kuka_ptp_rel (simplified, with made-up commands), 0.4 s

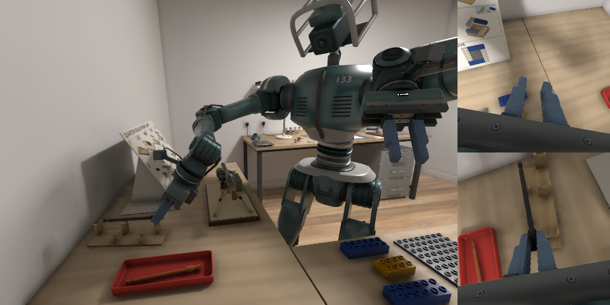R joints 77 21 -89 69 -138 86 98, 641 -206 70, 43 -44 -78, -71 -70 0, 11. L joints 123 56 -113 137 -119 88 101, 442 242 250, 67 24 -70, 34 -94 0, 22. Torso joints 417. Base. Camera 869 247 345, -72 -65 -24, -66 75 -4

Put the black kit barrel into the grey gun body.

R: PTP_REL {A1 2.22, A2 14.55, A3 0.21, A4 26.63, A5 0.75, A6 0.36, A7 -5.46}
R: GRIP(0.0)
